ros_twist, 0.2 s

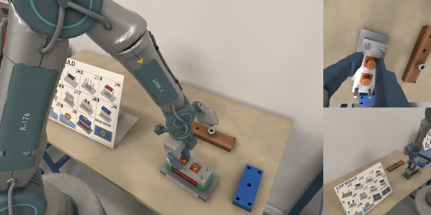R 467 -73 96, 15 3 -99, 97 18 15, 33. Base. Camera 138 -391 758, 45 57 -69, 75 -66 -6

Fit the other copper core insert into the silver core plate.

twist: {linear: {x: 0.006, y: -0.001, z: 0.081}, angular: {x: 0.00, y: 0.00, z: 0.00}}
gripper: {position: 0.034}
cmd_vel: {linear: {x: 0.000, y: 0.000}, angular: {z: 0.00}}
